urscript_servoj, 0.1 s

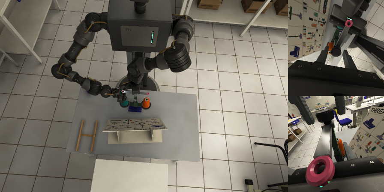R joints 42 43 -86 113 -13 6 -138, 377 -18 232, 5 96 -28, 100 -5 0, 46. L joints 116 -10 -120 115 -49 10 -52, 379 -16 326, 0 0 -100, -99 -12 0, 45. Torso joints 843. Base. Camera 871 -4 1388, -40 4 -92, -1 100 5
servoj([0.7308, 0.7503, -1.4923, 1.9665, -0.2193, 0.1111, -2.4074]) # right
rq_move(149) # right
servoj([2.0227, -0.1667, -2.0932, 2.0023, -0.8547, 0.1803, -0.9030]) # left
rq_move(150) # left
set_torso([0.843])
set_base([0.000, 0.000, 0.0000])

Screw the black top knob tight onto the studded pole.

servoj([0.7312, 0.8128, -1.4886, 1.9866, -0.2206, 0.1535, -2.4110]) # right
servoj([2.0782, -0.1486, -2.0758, 2.0311, -0.8431, 0.2184, -0.8874]) # left
set_base([0.000, 0.000, -0.0002])
